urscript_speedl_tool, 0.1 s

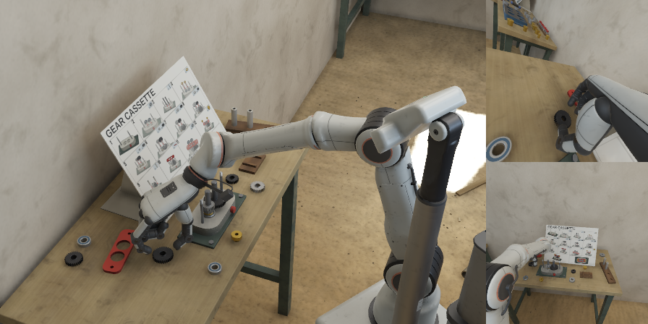R -208 1219 1203, -10 99 -12, -92 -14 -37, 33, tips 22 29 161, 22 104 162, 9 62 105, -14 57 94, -30 56 84. Base. Camera 1246, 0 62 79, 100 1 0

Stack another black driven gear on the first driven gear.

speedl(in_tool([0.000, 0.000, 0.000, -0.04, 0.26, 0.14]), a=5)
rq_move(192)
set_thumb([0.000, 0.000, 0.000])
set_index([0.000, 0.000, 0.000])
set_middle([0.000, 0.000, 0.000])
set_ring([0.000, 0.000, 0.000])
set_little([0.000, 0.000, 0.000])
set_base([0.000, 0.000, 0.00])
